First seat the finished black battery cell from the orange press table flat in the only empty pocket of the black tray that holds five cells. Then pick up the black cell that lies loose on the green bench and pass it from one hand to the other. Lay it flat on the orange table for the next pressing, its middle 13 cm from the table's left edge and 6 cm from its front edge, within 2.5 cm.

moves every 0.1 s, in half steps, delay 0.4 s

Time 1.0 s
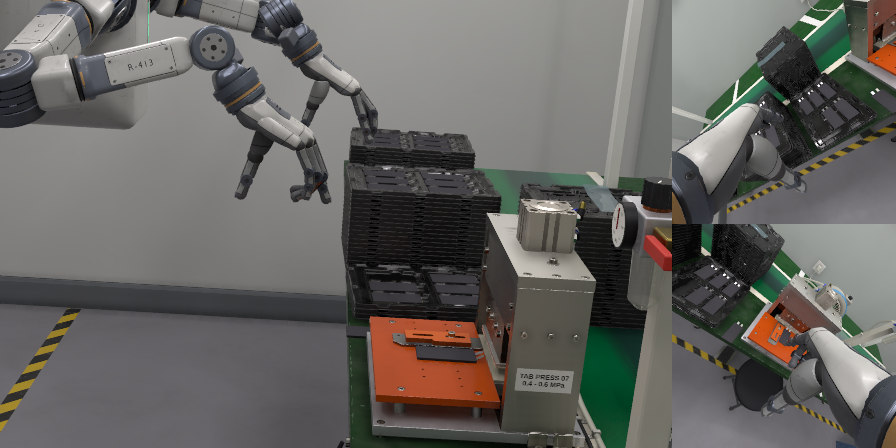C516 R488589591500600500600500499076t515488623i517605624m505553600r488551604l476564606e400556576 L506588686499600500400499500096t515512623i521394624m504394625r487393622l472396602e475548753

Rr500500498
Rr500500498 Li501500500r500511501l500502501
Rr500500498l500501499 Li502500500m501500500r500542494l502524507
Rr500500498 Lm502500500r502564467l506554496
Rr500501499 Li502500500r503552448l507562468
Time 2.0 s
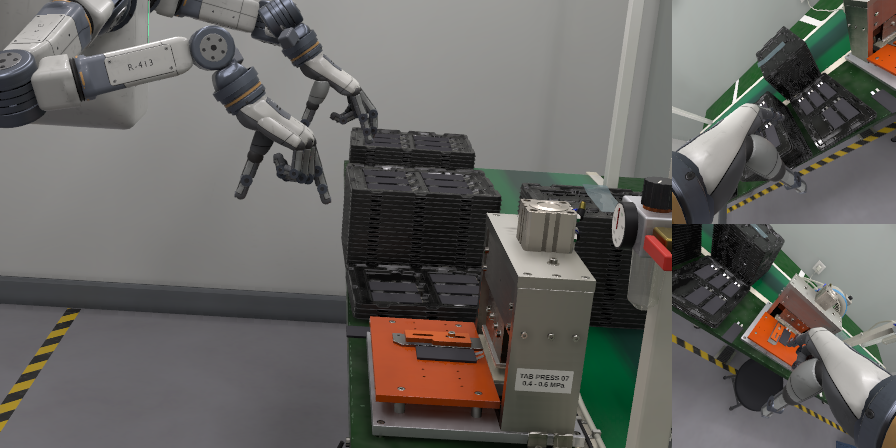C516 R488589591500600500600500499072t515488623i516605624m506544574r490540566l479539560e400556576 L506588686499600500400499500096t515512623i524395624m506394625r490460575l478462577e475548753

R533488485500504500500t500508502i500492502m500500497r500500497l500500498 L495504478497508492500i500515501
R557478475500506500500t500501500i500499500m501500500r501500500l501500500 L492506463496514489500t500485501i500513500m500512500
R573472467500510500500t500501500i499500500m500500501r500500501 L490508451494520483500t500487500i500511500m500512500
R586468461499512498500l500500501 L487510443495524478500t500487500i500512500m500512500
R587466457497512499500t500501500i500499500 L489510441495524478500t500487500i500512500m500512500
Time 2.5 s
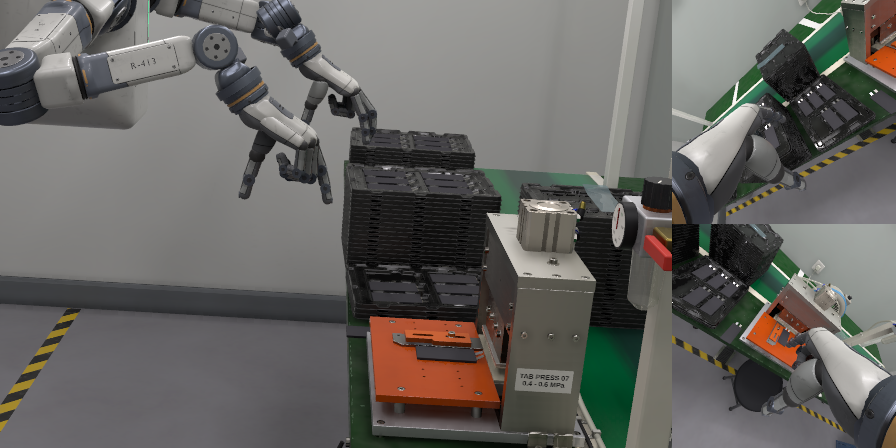C516 R492587590500600500600500498066t515491624i516601625m506544574r490540565l478539559e404553574 L506588683502600499400502503083t515503624i524407626m506403625r490460566l478461560e475549753

R588464454497512499500t500502501i500498501e580374513 L488510439493524479500t500488500i500512500m500512500
R591462455499512496500t500503501i500498501e585402529 L486512439493526479500t500490500i500512500m500512500
R589466462499512496500t500503500i500497500e583436536 L487512441493526479500t500491500i500511500m500512500
R589464462497512497500t500501500i500499500 L489512441493524479500t500491500i500506500m500507500
R572472470499508498500t500503500i500498500 L489510442494524481500t500497500i500503500m500505500e501510477
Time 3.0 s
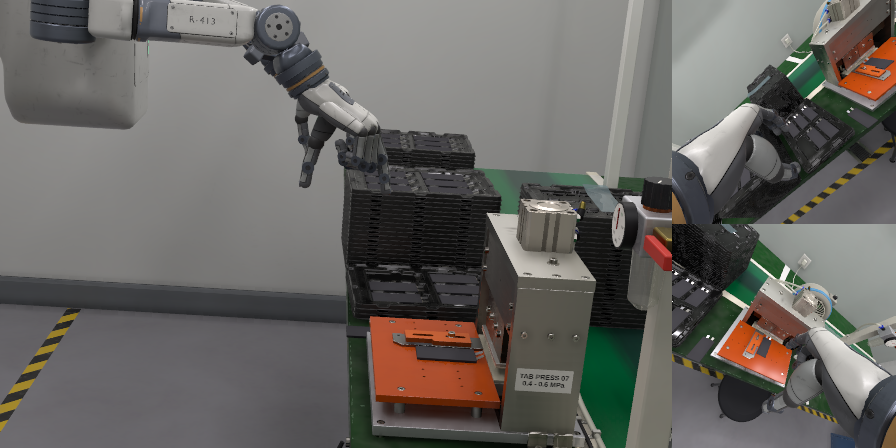C516 R515578580500600500599500488064t515493624i515601625m506544574r490540566l478539560e424523572 L503591668520598492405521524046t515484624i524424625m506420625r490460566l478461560e476553746

R552480479499506498500t500513501i500489502m500500497r500500498l501500498 L489510447494524481500t500497500m501504500e501506477
R530490488t500504501i500495501m500500499r500500499l501500500 L490508457494518483500t500498499i500502499m500502499
R513496496t500508501i500491501m500500497r500500497l501500498 L491506467496514489500t501491498i499505499m500504498r500500498l501500498
Rt500493499i500506498m500500502r500500501l500500501 L496504480497508492500t500497499i500502499m500502499r501500500l501500500
Lt500493499i499503500m500504500r500500498l501500498
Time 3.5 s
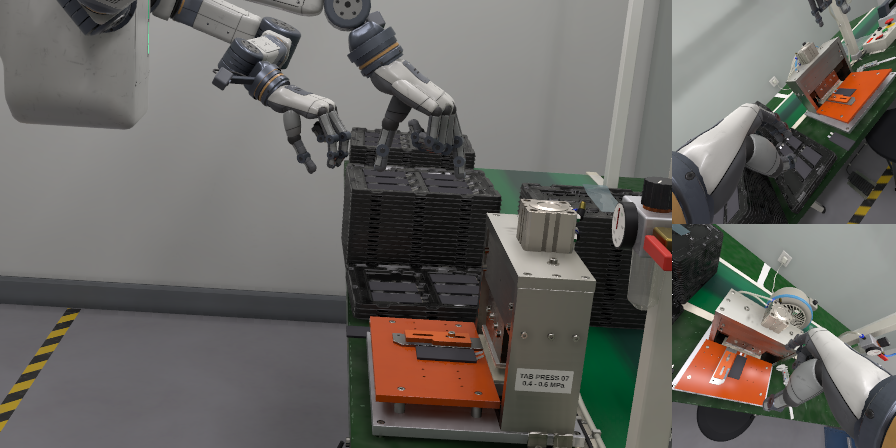C516 R535571572501600500598499479056t515499625i515596626m506544574r490540566l478539559e444513582 L501594651534592480419540543025t515474624i524434626m506433625r490460566l478461560e476556739

Rm500500502 Lt499504501i500497501m500498501r500500501l500500501
Lt500498500i500500501m500500501r499500500l500500499
Ri500501500 Lt500504501i501497500m500498500r500500501l500500501
R499500498 Lm500499500
R496496495 Li500498500m500499500
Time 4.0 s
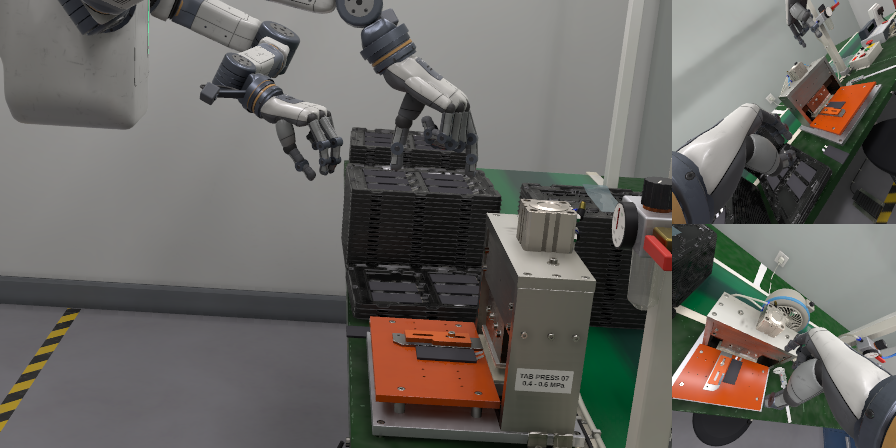C516 R537570571501600500598499479056t515498625i515596625m506544574r490540566l479539559e446513583 L500595646539589476425546548015t515468623i523438625m506437624r490460565l479461559e476558737

R493490485497502499500
R490484476497502497500
R484478470495502497500
R479474461495502497500
R474470454494502496500
R468468447492502496500
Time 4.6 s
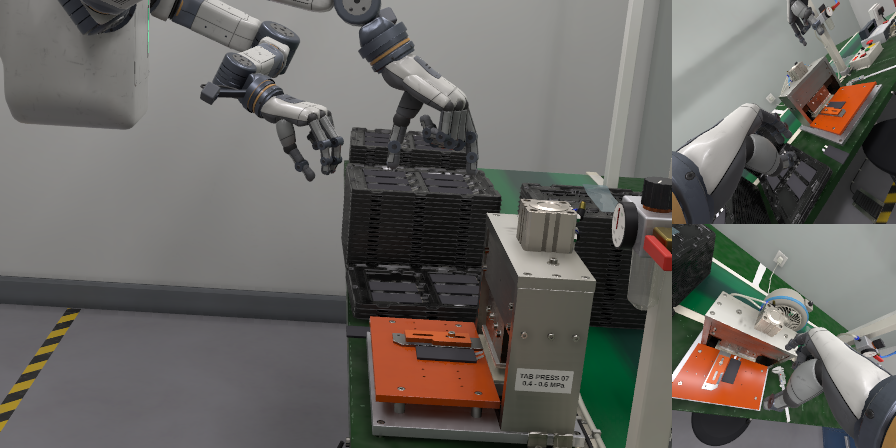C516 R536569569502600499598498478059t515497625i515597625m506544574r490540566l479539559e444513581 L500594647539589476425546547021t515471624i524435625m506435625r490460566l479461559e476558737

R463468445492502496500
R458470444494502496500e461504483
R453474442494502496500e459506484
R451480442494502496500
R448488445495502497500
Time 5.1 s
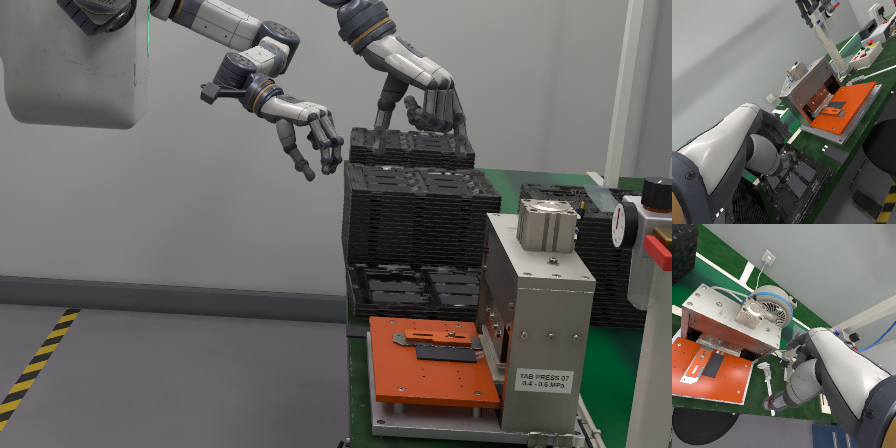C516 R530562558505600494597493477059t515497625i515597625m506544574r490540566l479539559e438513578 L500594647539589476425546547021t515471624i523435625m506435625r490460566l479461559e476558737

R448494452497500497500
R451502459499498496500
R455510466499496496500e467540488
R464518474499492498500
R474524485501490497500
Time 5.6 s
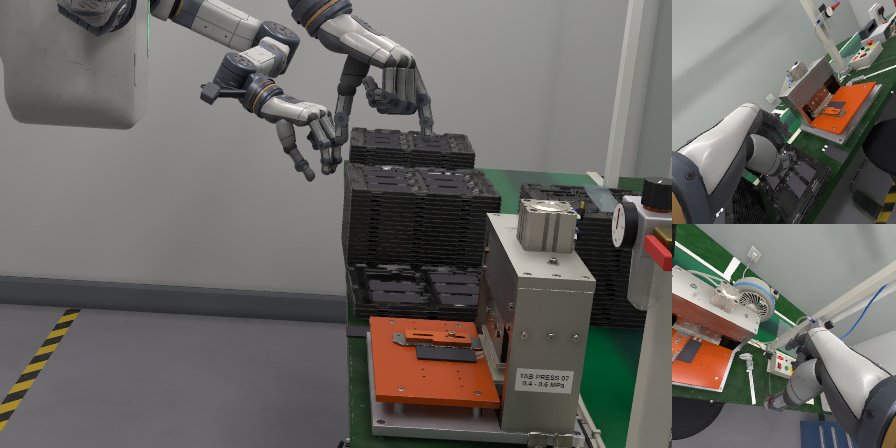C516 R516555541510599488596487476059t515497625i515597625m506544574r490540566l479539559e424519573 L500594647539589476425546547021t515471624i523435625m506435625r490460566l479461559e476558737

R481536494506494498500
R487550500511504503500e500552500 Le500502500
R494560506515510508500e511550503
R506562519515510508500e518548504
R518558528513508508500e524548509
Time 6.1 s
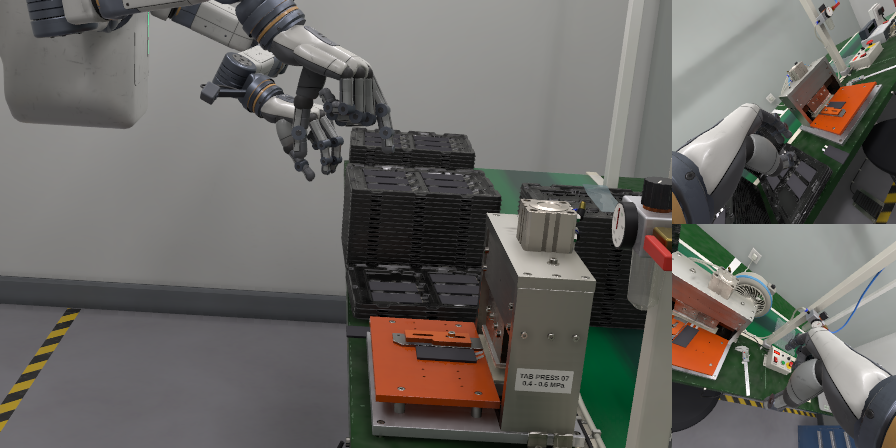C516 R506559533515598489597483481059t515497625i515597625m506544574r490540566l479539559e417532571 L500594647539589476425546547021t515471624i523435625m506435625r490460566l479461559e476558737

R526548535513506506500e530538509
R535538543511502507500e537530511
R540528546508500506500e540528514
R546520550506498504500e545524515
R549510553504498505500e545516517
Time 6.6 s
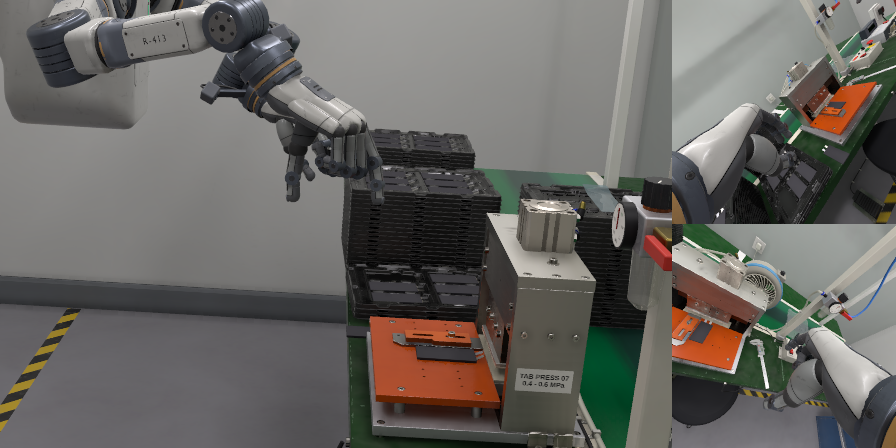C516 R507575538509600501596492473059t515497625i515597625m506544574r490540566l479539559e423545572 L500594647539589476425546547021t515471624i523435625m506435625r490460566l479461559e476558737

R549500553501496504500e545510517
R549492551499496503500e544504517
R546488550499496503500e544500517
R542482545496496501500e539496517
R539478542494496500500e537494515
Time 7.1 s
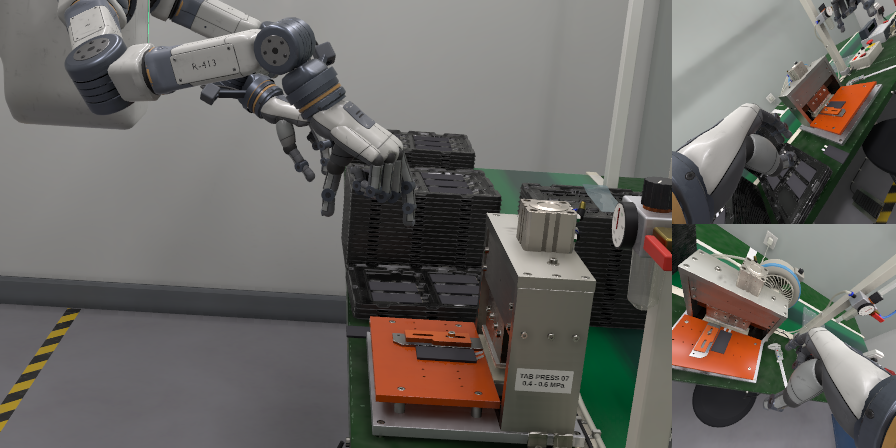C516 R519581552503600507596499473059t515497625i515597625m506544574r490540566l479539559e435550577 L500595647539589476425546547021t515471624i523435625m506435625r490460566l479461559e476558737

R535476537e532492515
R532476534496498499500e528492514
R526478527496498499500e523490511
R520480523496498499500
R514484516496498499500
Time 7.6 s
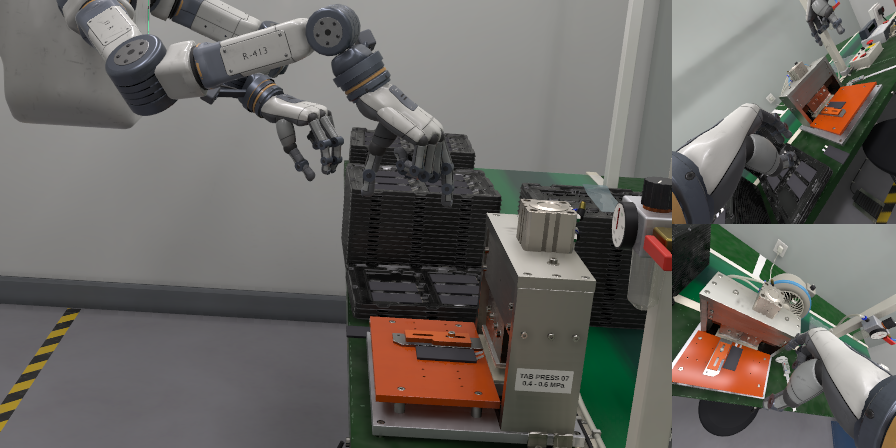C516 R531576564501600504597500477059t515497625i515597625m506544574r490540566l479539559e446549581 L500595647539589476425546547021t515471624i523435625m506435625r490460566l479461559e476558737

R509490510
R506494506
hold
hold
hold
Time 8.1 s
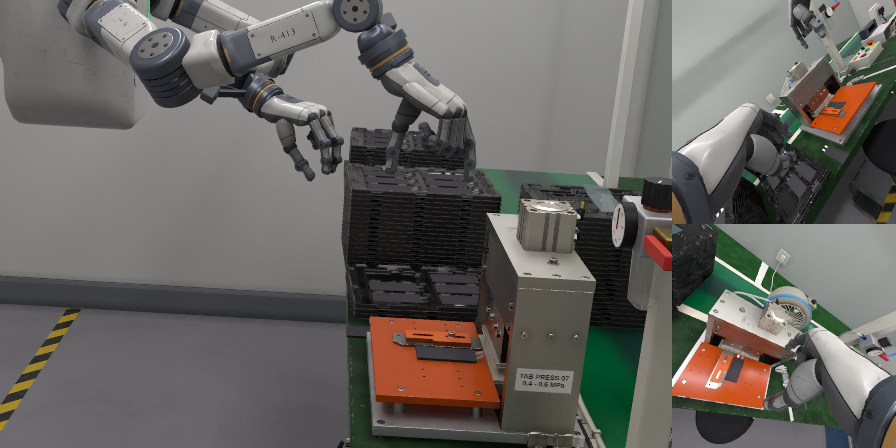C516 R536571571501600500598499479059t515497625i515597625m506544574r490540566l479539559e451547584 L500594647539589476425546547021t515471624i523435625m506435625r490460566l479461559e476558737

R500504500 L500502500
R500512500e497510497 L500510500e501508502
R500520500e497522497 L500522500e501520502
R500530500e497534499 L500530500e501530502
R500538500e498540501 L500538500e500538500
R500548500e497546499 L500548500e498544501
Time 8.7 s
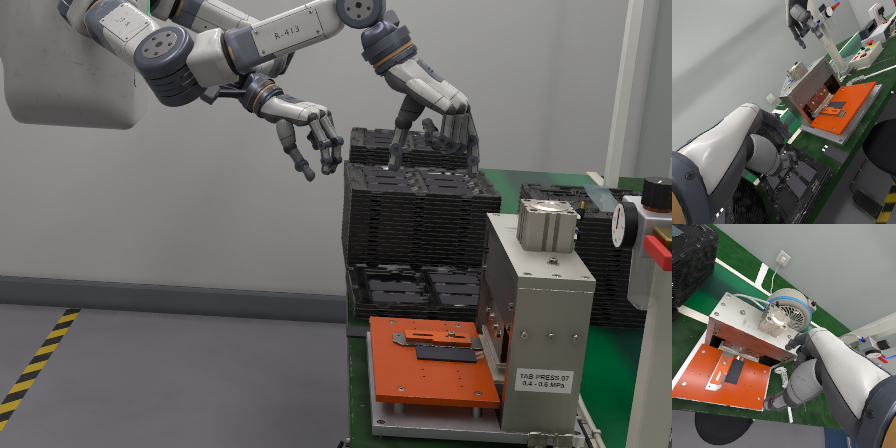C516 R537571571501600500598499479059t515497625i515597625m506544574r490540566l479539559e451548584 L500595647539589476425546547021t515471624i523435625m506435625r490460566l479461559e476559737

R500552500e496548499 L500552500e498548501
R500550500e497546499 L500548500e498546501
R500542500e498544501 L500544500e498544501
R500540500e498542501 L500542500e498542501
R500538500e500540500 L500538500e500538500
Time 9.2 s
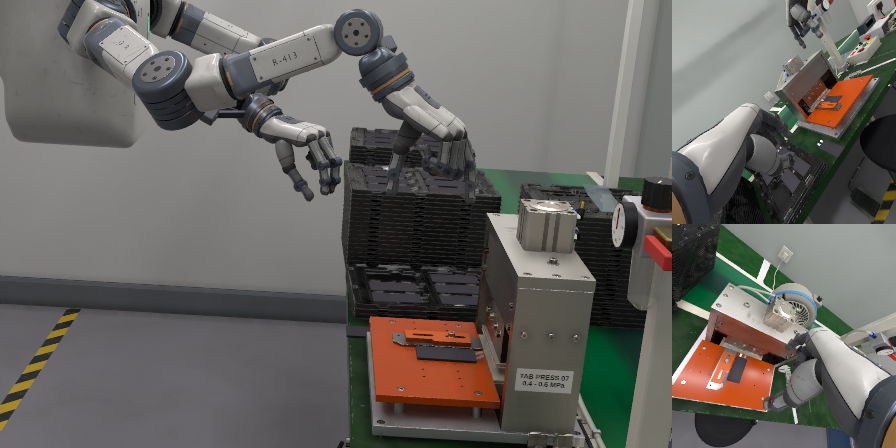C516 R537582571501600500598499479059t515497625i515597625m506544574r490540566l479539559e450559584 L500606647539589476425546547021t515471624i523435625m506435625r490460566l479461559e476570737

R500540500e499540498 L500540500e500540500
R500542500e499542498 L500542500e500540500
R500540500e500542500 L500540500e500540500
R500540500e500542500 L500540500e500540500
R500540500e500540500 L500540500e500540500
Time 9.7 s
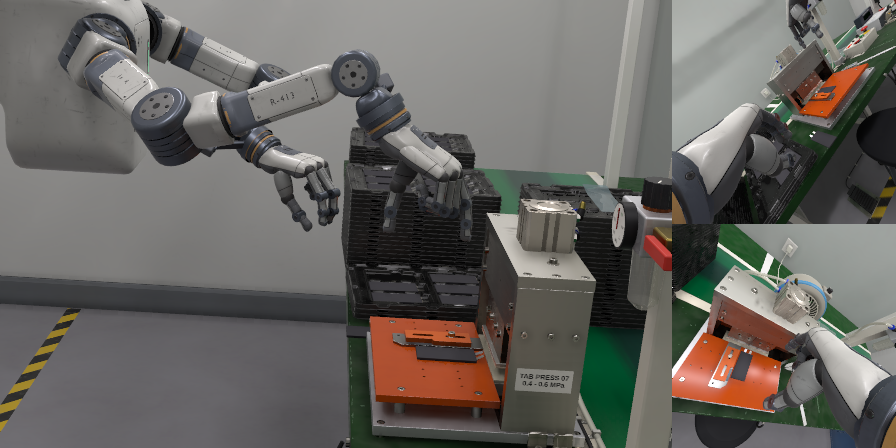C516 R537594571501600500598499479059t515497625i515597625m506544574r490540566l479539559e450570584 L500618647539589476425546547021t515471624i523435625m506435625r490460566l479461559e475582737

R500542500e498542501 L500542500e500542500
R500542500e500542500 L500542500e500542500
R500538500e500540500 L500538500e500540500
R500540500e500542500 L500540500e500540500
R500540500e500540500 L500540500e500540500
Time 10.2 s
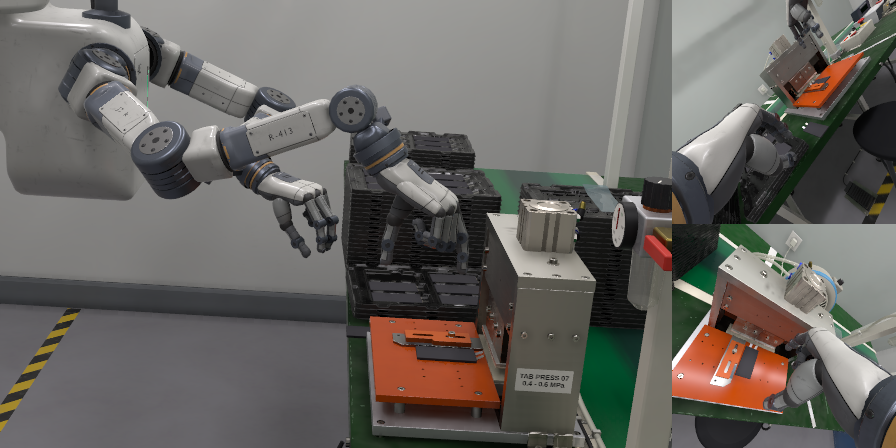C516 R537605571501600500598499479059t515497625i515597625m506544574r490540566l479539559e450582584 L500629647539589476425546547021t515471624i523435625m506435625r490460566l479461559e475593737

R500542500e499542498 L500542500e500542500
R500540500e500542500 L500540500e500542500
R500538500e500542500 L500538500e501540502
R501532502e502538499 L500530500e503534501
R500522500e502528499 L500520500e503524501
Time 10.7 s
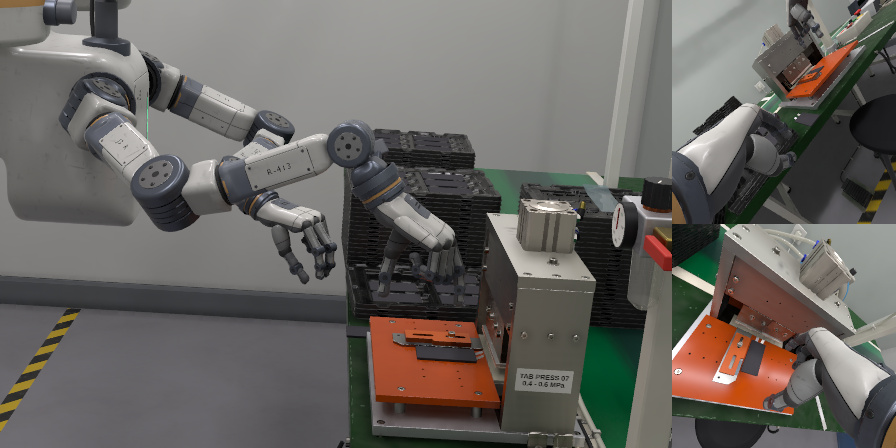C516 R537615571501600500598499479059t515497625i515597625m506544574r490540566l479539559e450591584 L500640647539589476425546547021t515471624i523435625m506435625r490460566l479461559e475602737

L500510500e500512500
L500504500
hold
hold
hold
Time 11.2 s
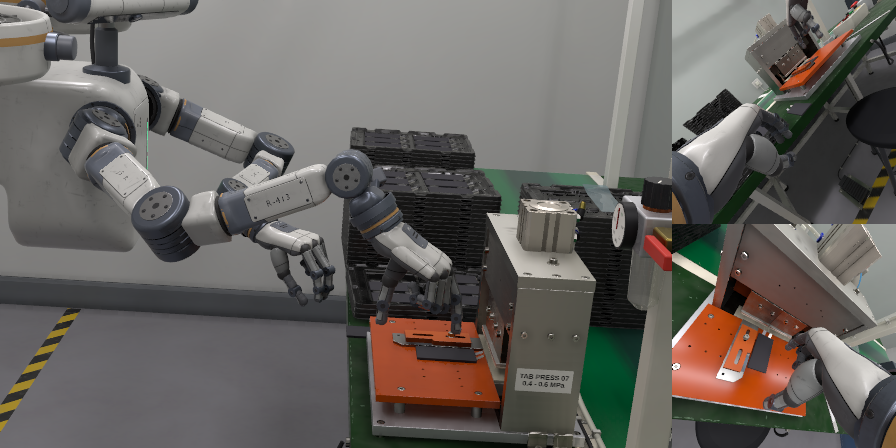C516 R537625571501600500598499479059t515497625i515597625m506544574r490540566l479539559e451601584 L500648647539589476425546547021t515471624i523435625m506435625r490460566l479461559e476612737

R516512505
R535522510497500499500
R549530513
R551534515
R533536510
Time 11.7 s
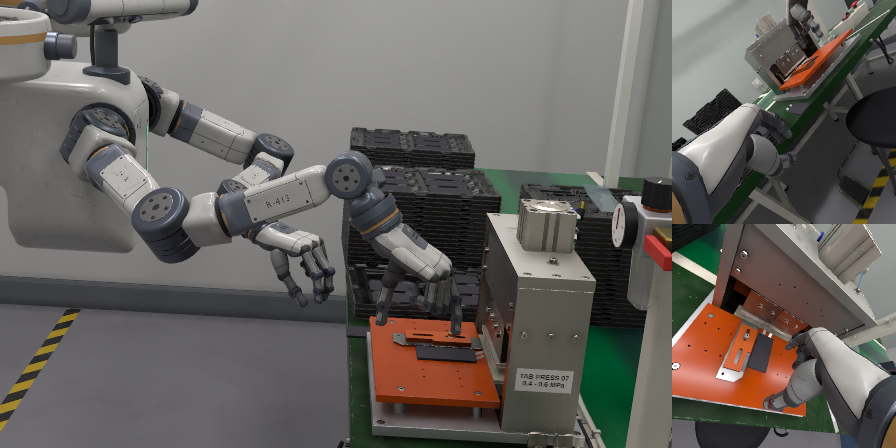C516 R538625572501600500598499479059t515497625i515597625m506544574r490540566l479539559e452601585 L500649647539589476425546547021t515471624i523435625m506435625r490460566l479461559e476612737

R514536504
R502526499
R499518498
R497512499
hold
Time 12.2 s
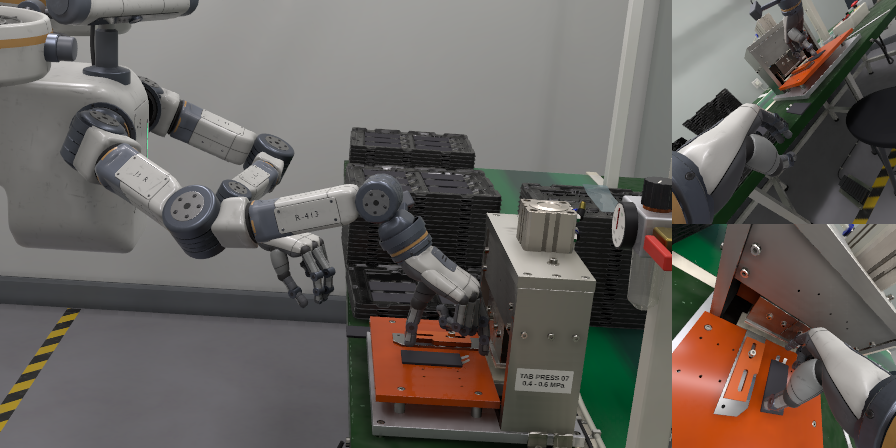C516 R548635574501600499598499479059t515497625i515597625m506544574r490540566l479539559e460602592 L500649647539589476425546547021t515471624i523435625m506435625r490460566l479461559e476612737

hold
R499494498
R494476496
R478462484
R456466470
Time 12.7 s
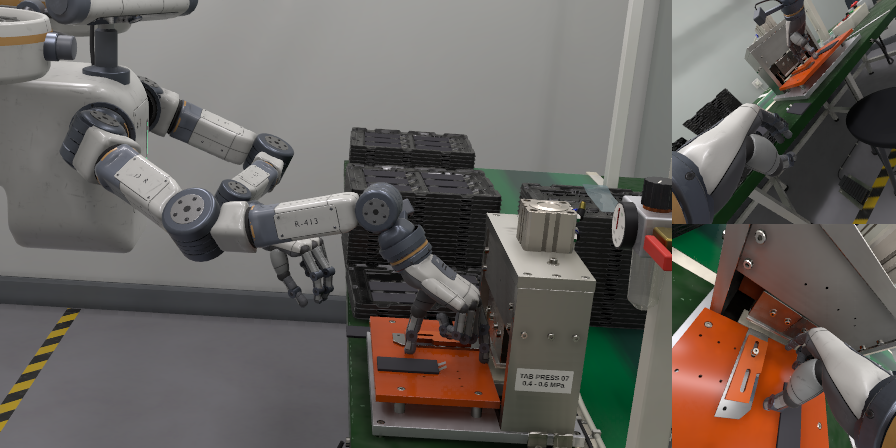C516 R548636574501600500598499479059t515496624i515597625m506544574r490540566l479539559e459603592 L500649647539589476425546547021t515471624i523435625m506435625r490460566l479461559e476612737

R447482461500498500500
R446494459
R455502466
R470506478
R486504490
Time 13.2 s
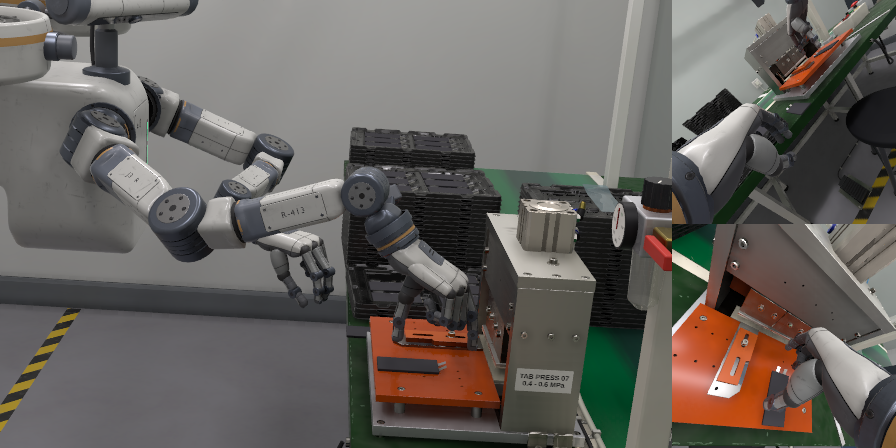C516 R540629568502600499598498479059t515496624i515597625m506544574r490540566l479539559e453602586 L500649647539589476425546547021t515471624i523435625m506435625r490460566l479461559e476612737

hold
hold
R503514501
R505528503
R504530501
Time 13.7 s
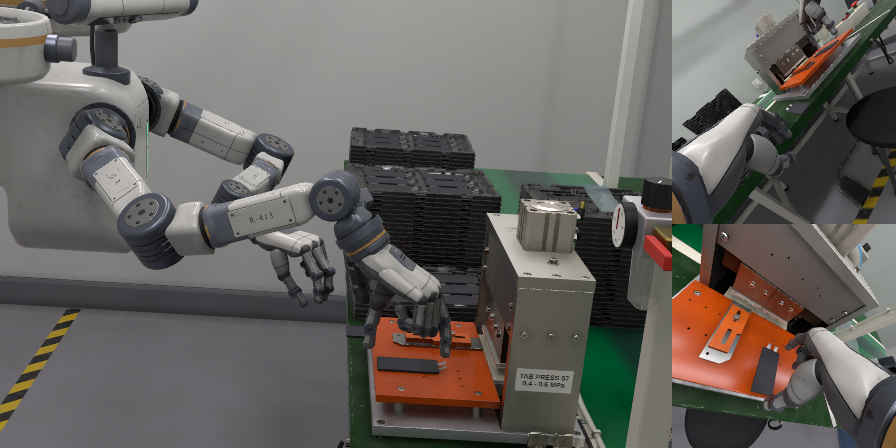C516 R533629563502600499598498480059t515496624i515597625m506544574r490540566l479539559e446603581 L500649647539589476425546547021t515471624i523435625m506435625r490460566l479461559e476612738

R502526499
R500520500
R500514500
hold
R500508500
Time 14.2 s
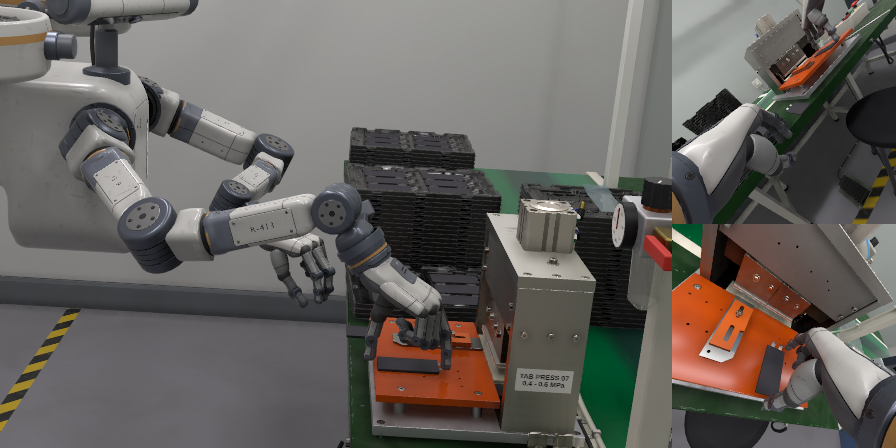C516 R534635563501600499598498480059t515496624i515597625m506544574r490540566l479539559e446605582 L500649647539589476425546547021t515471624i523435625m506435625r490460566l479461559e476612737

hold
R500508500501500502500
hold
R500506500t500501500
Ri501495500
R500504500t500505501i501495501m500500499r500500499
Rt500507501i500493501m500500497r500500497l500500497
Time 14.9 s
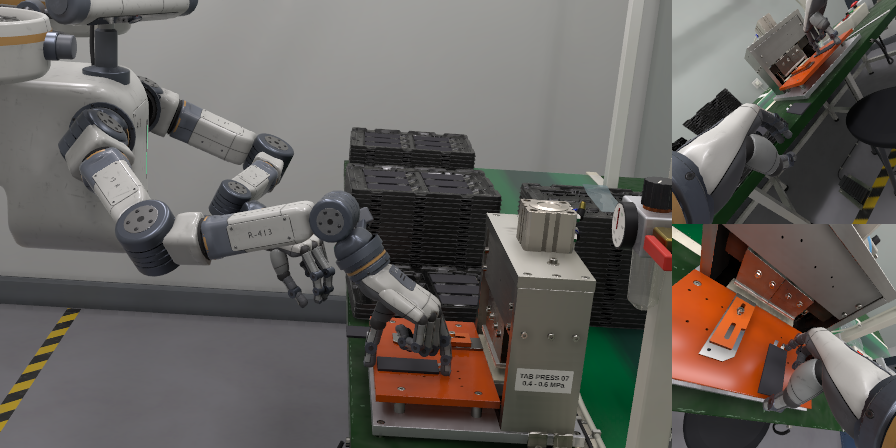C516 R534636563503600499598497480060t515496624i515597625m506544574r490540566l479539559e445605582 L500649647539589476425546547021t515471624i523435625m506435625r490460566l479461559e476612737

R497504503501506502500t500508501i500492501
R495506504501512502500m500500497r500500497
R496506506501514502500m500500497r500500497l501501498
R496506506501516502500m500500497l501501498
R496506506501518502500m500500497r500501498l501501498
R493506504501516502500
R493506504501516502500
R494506506501516502500t501505501m500500499r500501498l500500499
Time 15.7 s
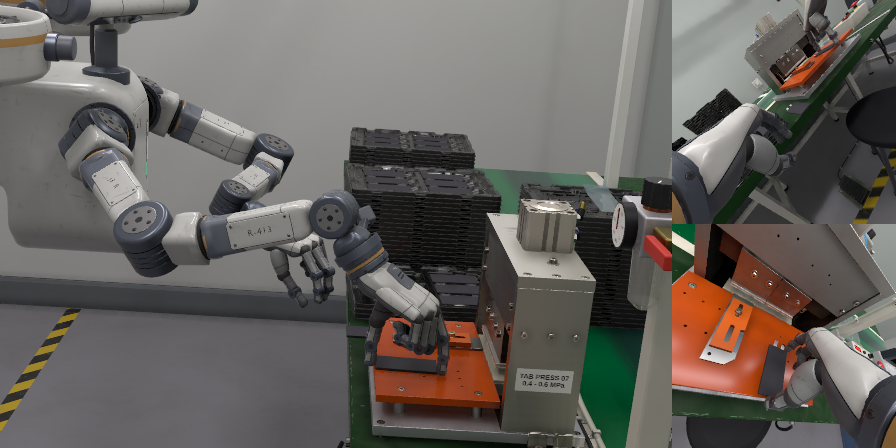C516 R533636564503600499596497473055t514499625i515594625m506544570r490540562l478540556e445606581 L500649647539589476425546547021t515471624i523435625m506435625r490460566l479461559e476612737

R494506506501516502500
R493506504501518502500
R493504504501518502500
R496504506501516502500
R496506506501516502500
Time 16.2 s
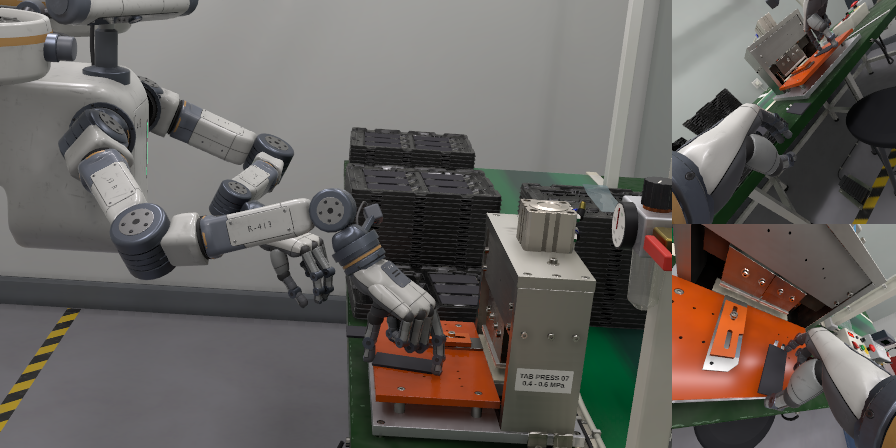C516 R532636566503600499590497457055t514500625i515594625m506544567r490541559l479541554e443607581 L500649647539589476425546547021t515471624i523435625m506435625r490460566l479461559e476612737

R494504506501516502500e499496498
R494504506501516502500
R494504506500516500500
R496504506500516500500
R496504506501516502500i501492501
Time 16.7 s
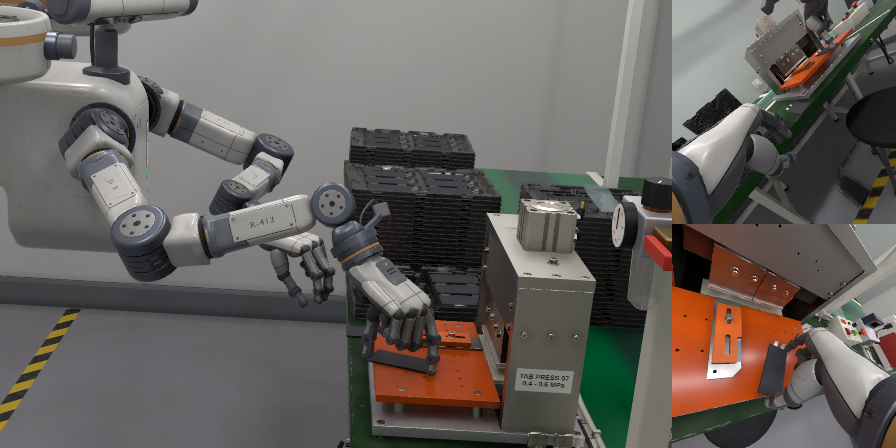C516 R531636567502600499583497444054t514500625i515595625m506544567r490542559l479541554e443607581 L500649647539589476425546547021t515471624i523435625m506435625r490460566l479461559e476612737

R496504506501516502500
R496504506501512502500t500503500i500495501
R497504503503508501500t500501500i499498500
R498502501t501499500i500497501m500500507r500499507l500498506
R498484501501500502500t501503501i500492501m500500505r500499505l500499504
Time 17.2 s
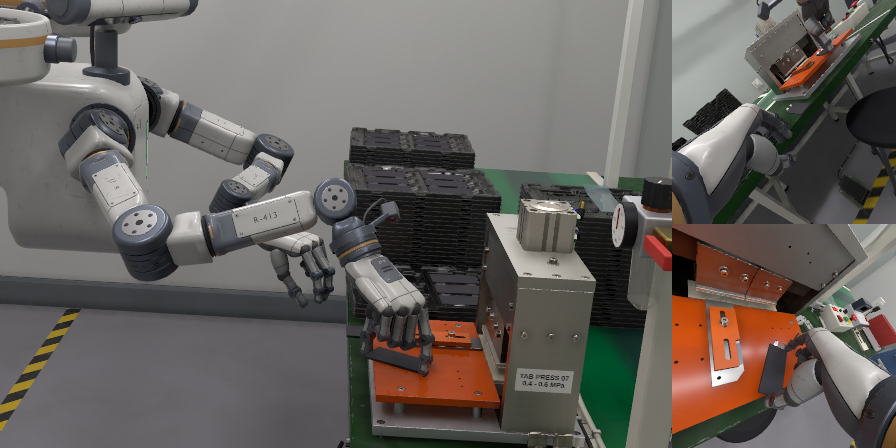C516 R529636568502600498574497433054t514500625i515594625m506544567r490542559l479541554e444607582 L500649647539589476425546547021t515471624i523435625m506435625r490460566l479461559e476612737

R498466501498496501500m500500502r500500502l500500501
R501466502497486499500m500500497r500500497
R501482502498474501500t500501500i500499500l501501498
R500494500496468501500t500498499i500501497m500500504r500499504l501499503
R498500501496466501500t500503496i500499494
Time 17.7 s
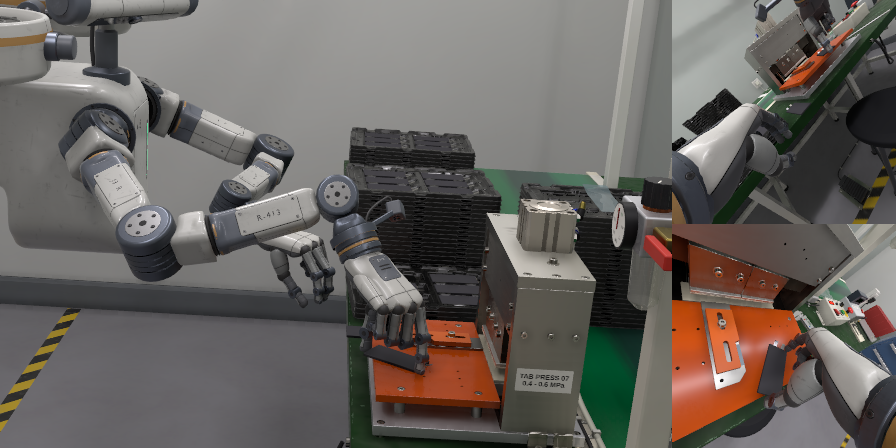C516 R529635569501600499570498429055t515499625i515593626m506543572r490540563l478539558e445607582 L500649647539589476425546547021t515471624i523435625m506435625r490460566l479461559e476612737

R499502503496464499500i500500498
R501502502496464499500t500503500i500496498m500500499r500501500l500500499
R501502502496466501500t500501498i500499497m500500501r499500500l500500501
R501500502496468501500t500503499i500499500m500500501l500500501
R498500501496468499500t500505500i500498501m500500499r500500499l500500499
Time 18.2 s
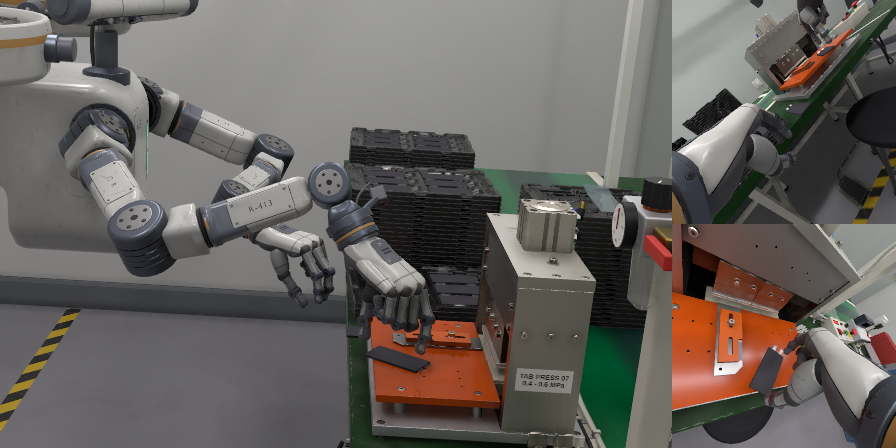C516 R529630569502600496585496447048t516502625i515587623m506543573r490540565l479539558e442605580 L500649647539589476425546547021t515471624i523435625m506435625r490460566l479461559e476612737

R498502501496466499500t500501497i500500496m500501500r500500501l500500501
R501502502496466501500t500502496i500501499m501500500l500500501
R501502502496466501500t500501501i500499500m500500499r500500499l500500499
R499500503496466499500t500499498i500499496m500500501r500501500l501500500
R498502501496466499500t499502495i500498497
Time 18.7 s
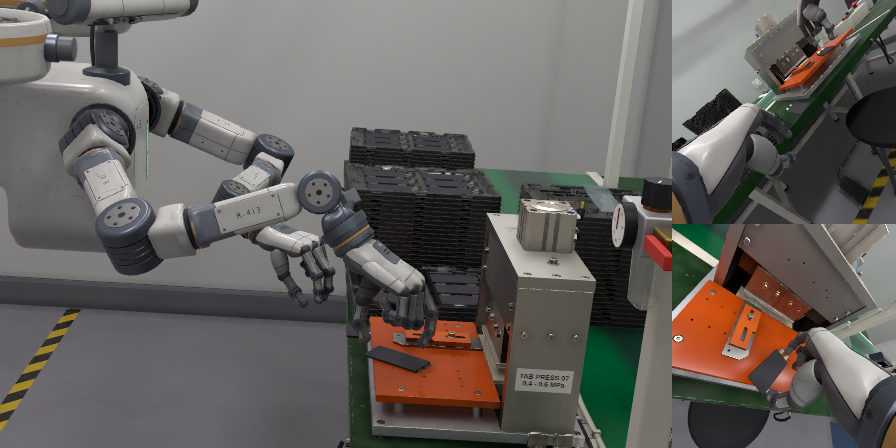C516 R529630569504600492597494478041t516508622i515585622m506543574r490540566l479539559e439604578 L500649647539589476425546547021t515471624i523435625m506435625r490460566l479461559e476612737

R500502500496466501500t499503497i500499500m500500499r500500499l501500500
R500500500496466501500t499500496i500500496m500500501r500500501l500500501
R499500503496466501500t500500499i500500499m500499500r500499500
R499500503496464499500t500502500i500498499m500500499r500500499l500500499
R499502503496464499500t500502494i500499496m500501500r499500500l500501500
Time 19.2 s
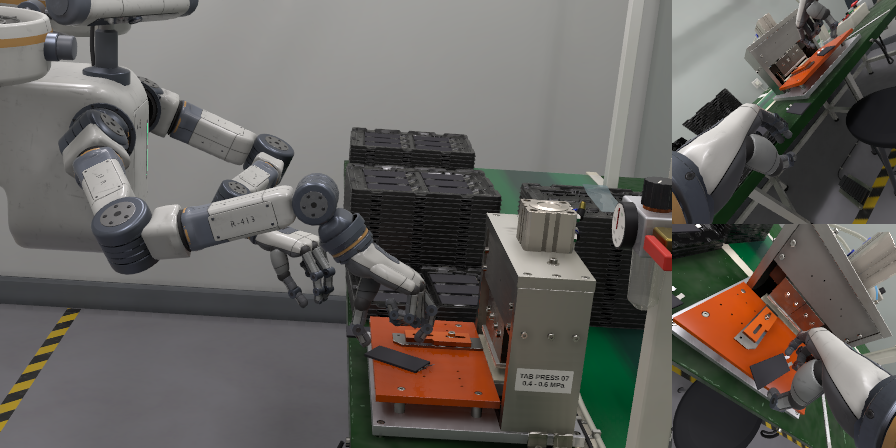C516 R529631570507599490599494511039t516509619i515582617m506544574r490541566l479539559e438604578 L500649647539589476425546547021t515471624i523435625m506435625r490460566l479461559e476612737

R498502501496466501500t500501500i500498499m500500499r500500499l500500499
R500502500494468502500t500499498i500499495m500500501r500500501l500500501
R500502500494466502500t500501498i500501500
R500500500494466502500t500503498i500498499m500500499r500500499l500500499
R498500501496466499500t500502496i500499496m500500501r500500501l501500500
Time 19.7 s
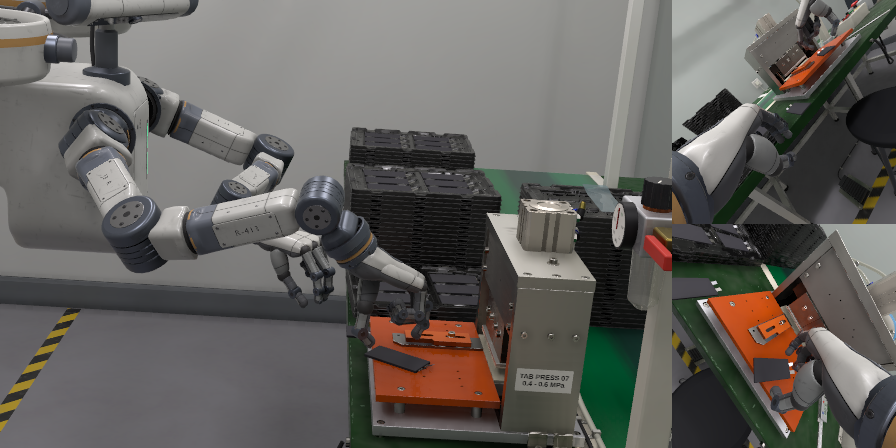C516 R529631571511599489588495547034t515513614i515580614m506544573r490540565l479539559e443603580 L500649647539589476425546547021t515471624i523435625m506435625r490460566l479461559e476612737

R498500501496468499500t500500501i500499499m500500501r500501500
R498502501496470501500t500501500i500498499m500500498r500501498l501500499
R501504502496476501500t500499500i500501500m499500500r500501500l500500501
R500506500498484501500t500502499i500497498m500500499r500500499l500500499
R500506500t500502499m500500497r500500497l500500498
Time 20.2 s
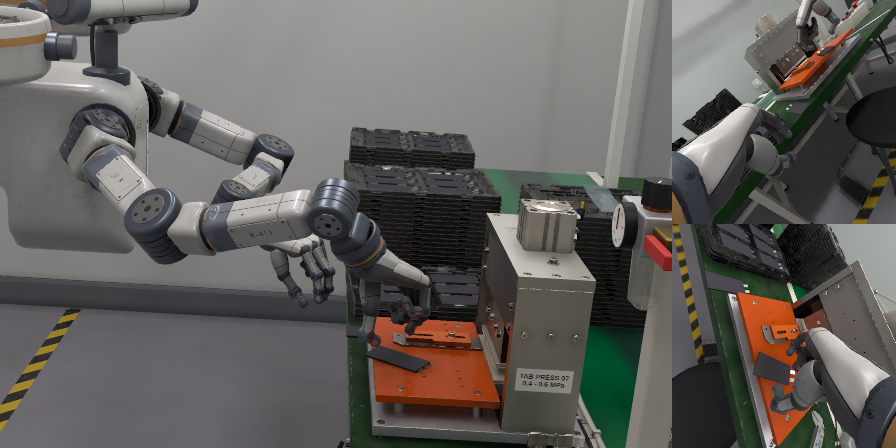C516 R529631571515598489571497570032t515514612i515579612m506544573r490540565l478539559e449601583 L500649647539589476425546547021t515471624i523435625m506435625r490460566l479461559e476612737

R500502500t501501496i501500498m501500501r500499501l500500501
Rt500500499i500501500m500500501r500500501l500500501
Rt501499497i500502499m500500503r500500503
R500502500r500500501
R504514499t500500498
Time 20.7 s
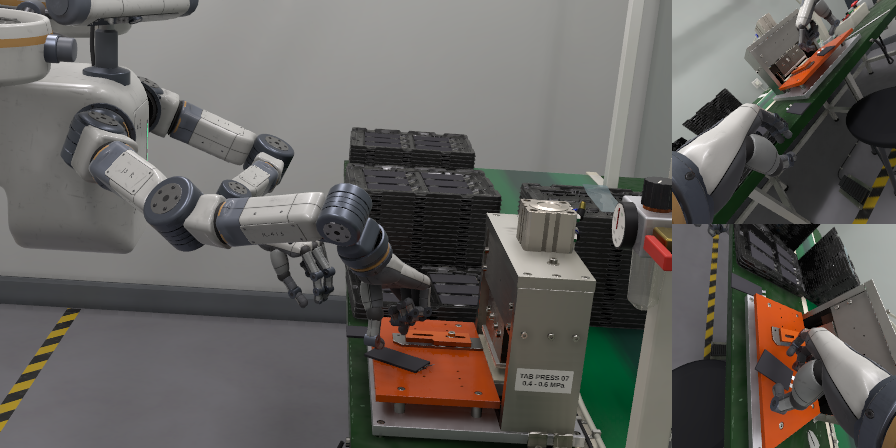C516 R529632571517598490557499582030t515516611i516577609m506544572r490541563l479539558e455598586 L500649647539589476425546547021t515471624i523435625m506435625r490460566l479461559e476612737

R508526499
R507528502
R503526501498498501500
R502520499
R502516499500500500500
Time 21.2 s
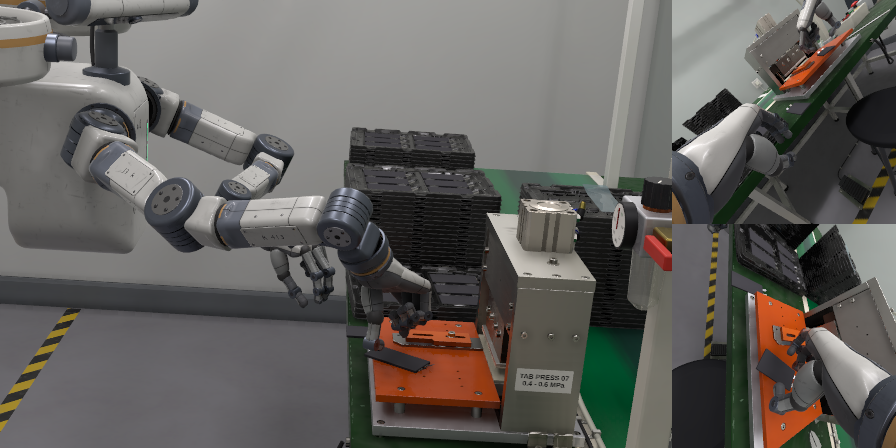C516 R529634571516598490557499582031t516515607i516579608m506544574r490540566l479539559e455598586 L500649647539589476425546547021t515471624i523435625m506435625r490460566l479461559e476612737

hold
hold
Rt501504499i501495500
hold
Rt501505500
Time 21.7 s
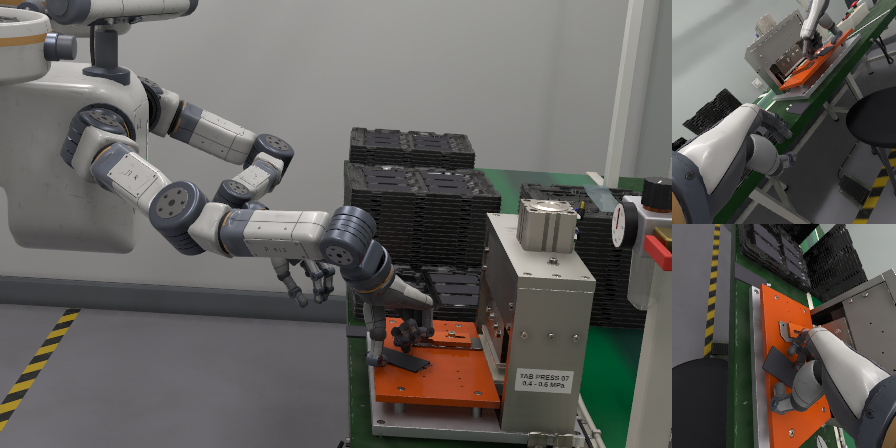C516 R530640571517598490556499583030t516516607i516578607m506544574r490540566l479539559e456599587 L500649647539589476425546547021t515471624i523435625m506435625r490460566l479461559e476612737

Rt500504500i500496501
R498504501i500496501
Rt500502500i500496501
Rt500500499i500499500
Rt500502499i500497499m500500498r500500498l500500499
R499504498t501504499i501496499m500500497r500500497l500500498
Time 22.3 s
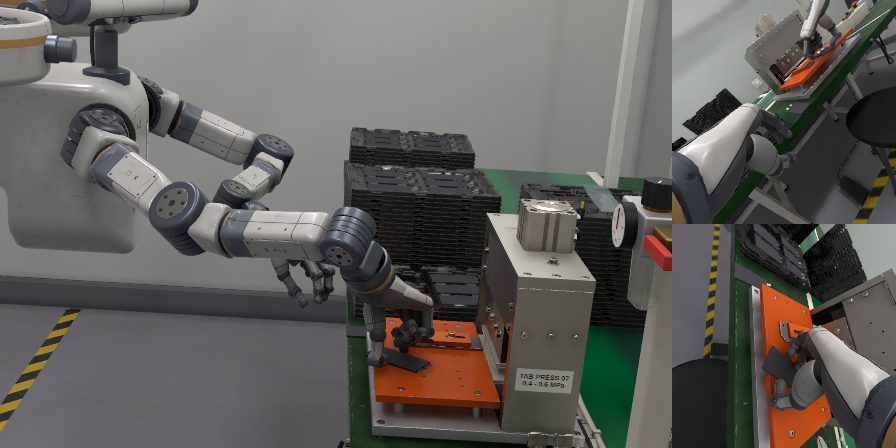C516 R530640571517598490556499583022t516521607i517573607m506544574r490540566l479539559e456600587 L500649647539589476425546547021t515471624i523435625m506435625r490460566l479461559e476612737

R499494498m500500497
R499482503i501495499m500500497r500501498l501501498
R501464516t500505499i500494499m500500497r500501498l501501498
R502454533t500506498m500500497r500500497l501501498
R504456562500492500500i501494498m500500497r500500497l500500498
R504466587501486502500m500500497r500500497l500500498e497508497
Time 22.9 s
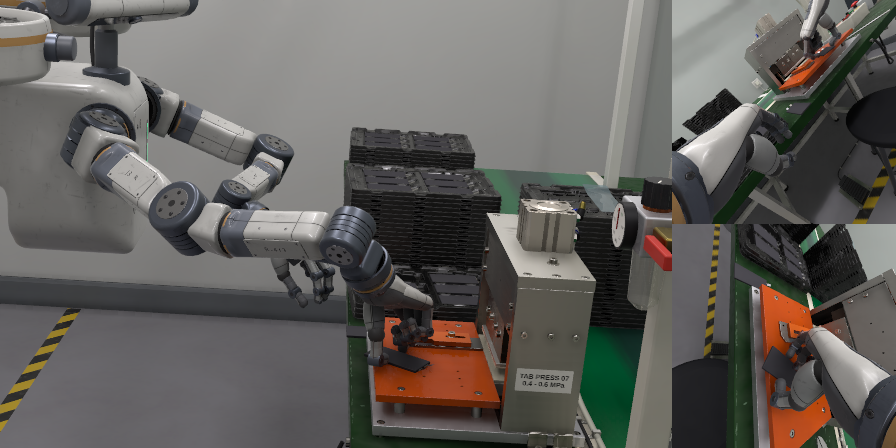C516 R530639571516598490557499582022t517521607i517571607m506544571r490540563l478539558e456599587 L500649647539589476425546547021t515471624i523435625m506435625r490460566l479461559e476612737

R505482604503480503500m500500497r500500497l500500498
R504494608504476505500t500507498i501492497m500500497l500501498
R504500608502476506500t500506498i501493497m500500497r500501498l500501498
R504502608502476506500m500501498l500501498
R504502608502476506500r499501498
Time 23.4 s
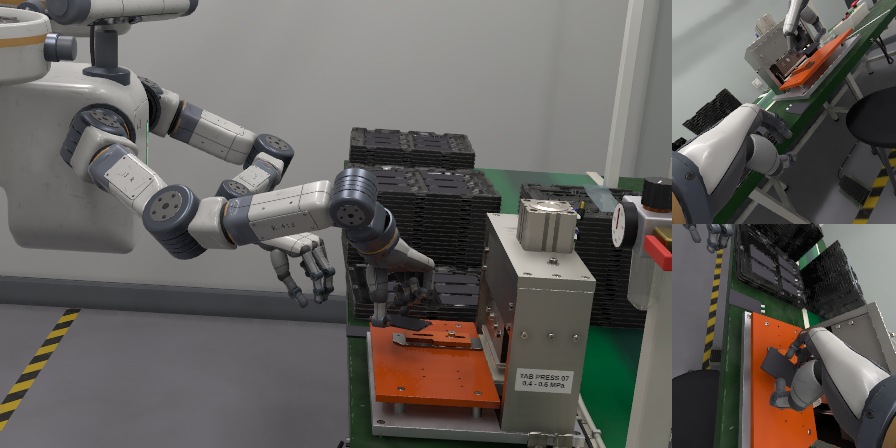C516 R531629584516598490552500585021t517521607i517571608m506544567r490541560l479540555e454601586 L500649647539589476425546547021t515471624i523435625m506435625r490460566l479461559e476612737

R506500608501476504500m500501499r499501499l500501499
R505500610501476504500
R503500604502476506500
R504498606502476506500
R504500608502476506500
